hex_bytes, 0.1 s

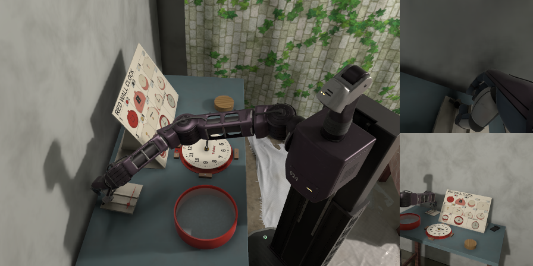R -336 1051 697, 1 100 -1, -89 1 46, 11, tips 14 23 91, 14 57 92, 6 36 62, -8 34 55, -18 33 50. Base. Camera 1092, 1 72 70, 100 -1 0

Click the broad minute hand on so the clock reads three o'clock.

8007F9859800800800DB4800800800800800800800800800800800800800800800800800800
